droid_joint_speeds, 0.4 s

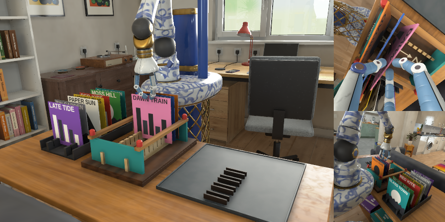R joints -35 20 -16 116 10 48 11, 415 149 229, -6 2 -100, 100 3 -6, 15, tips 0 -16 147, 13 8 147, -13 8 146. Torso joints 541. Base. Camera 1295 792 502, -80 -52 -30, -53 85 -4

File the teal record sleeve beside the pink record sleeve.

[0.05, -0.18, -0.05, -0.03, -0.08, 0.21, -0.03, 0.89, 0.000, 0.000, 0.000, 0.000, 0.000, 0.000, 0.000, 0.000, 0.000, 0.000, 0.000, 0.000, 0.000]
